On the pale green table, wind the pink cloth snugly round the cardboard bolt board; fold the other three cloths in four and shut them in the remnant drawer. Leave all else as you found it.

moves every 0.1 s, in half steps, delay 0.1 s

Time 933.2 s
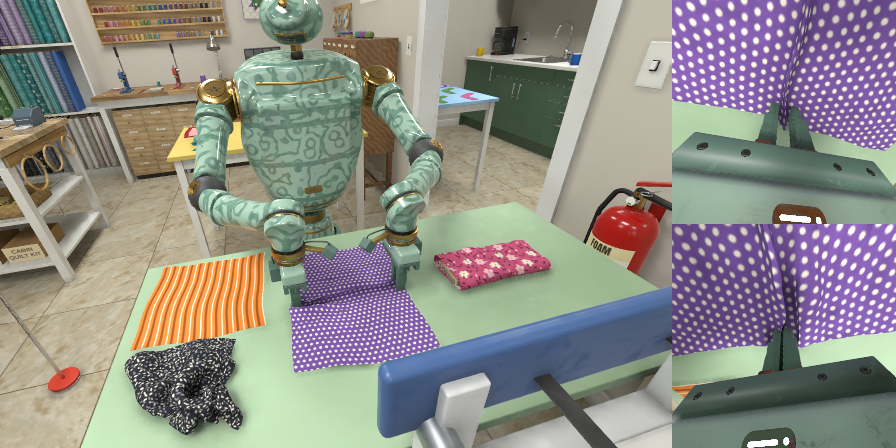C531 R476634387500600500524500403002e421585434 L534635399500600500481500598015e562579466

L500504500500500500497
hold
L500504500500500500497
hold
L501504502500500500497
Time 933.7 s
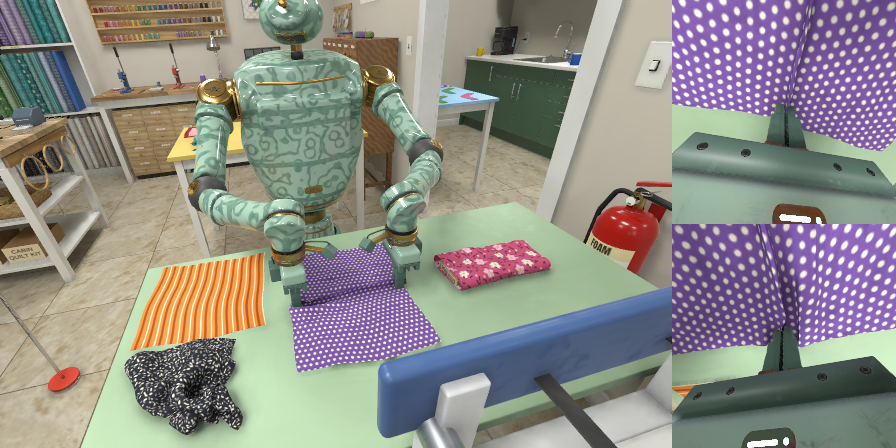C531 R476634387500600500524500403002e421585434 L534635399500600500481500598002e562579466

hold
hold
L501504502500500500505
hold
hold
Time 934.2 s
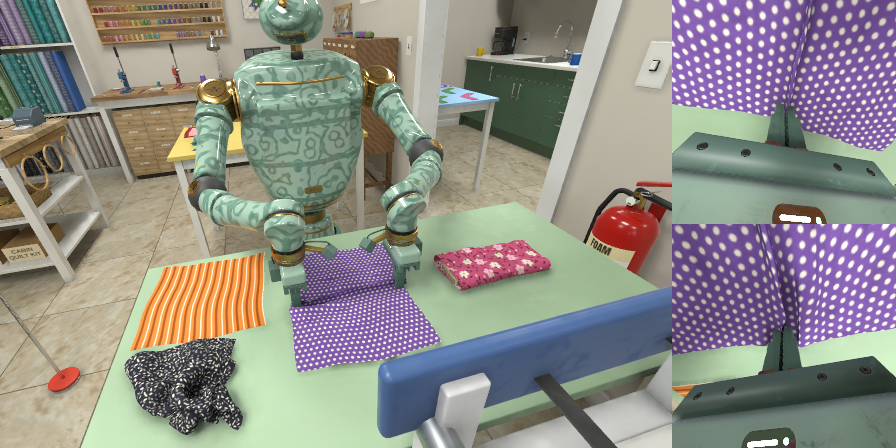C531 R476634387500600500524500403002e421585434 L534635399500600500481500598002e562579466

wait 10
R500492500 L501494502
R499482498 L501482502500498500500
R499470498 L500470500
R500464500 L498464501500498500500
R500460500497500500500 L500460500499498498500
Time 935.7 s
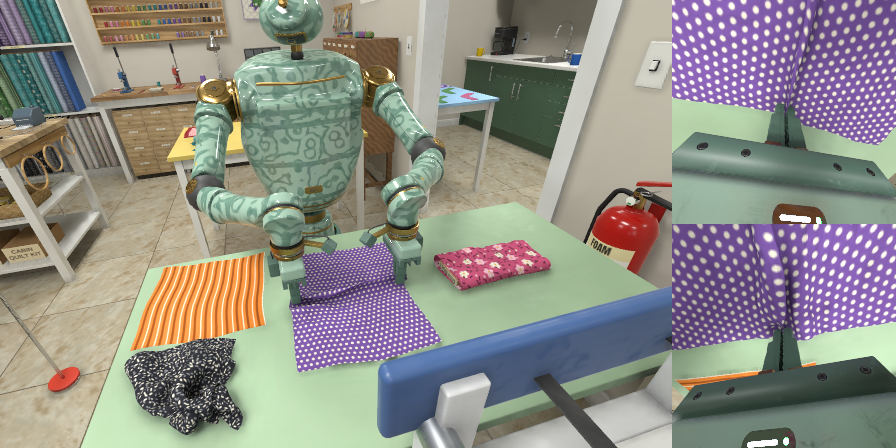C531 R476629386500600500524500403002e420584433 L534631399500600500480500598002e563578466

R500454497496500498500 L502454499496496498500
R501448494493500498500 L500448500493496498500
R502440493493500498500 L500440497493498498500
R504436492493500498500 L502436496493498498500
R502434490493500498500 L502434496492498499500
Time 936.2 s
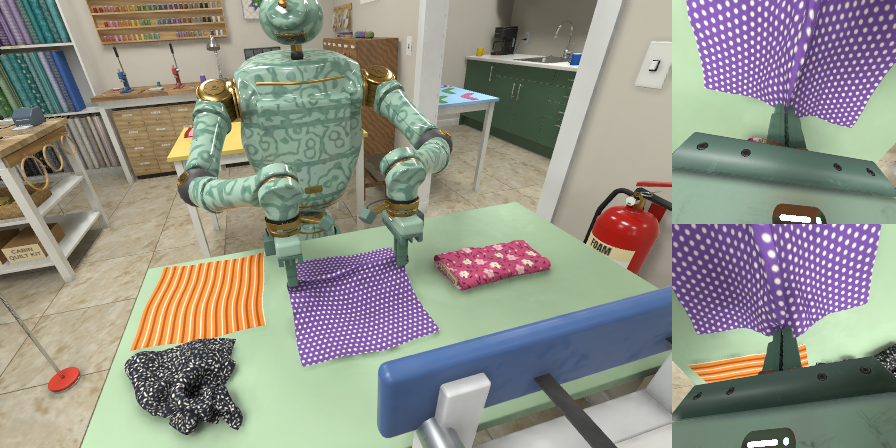C531 R476615385502600495524494403002e418578430 L534616399501600495478506597002e567572465

R502436490492500499500e498472488 L500436497492498499500e510476497
R502436490490500498500e500474490 L502436496490498498500
R502438490489502496500 L502438493490498498500
R502438490489500496500 L499440493490500498500
R502440490489500499500 L501438492489500496500
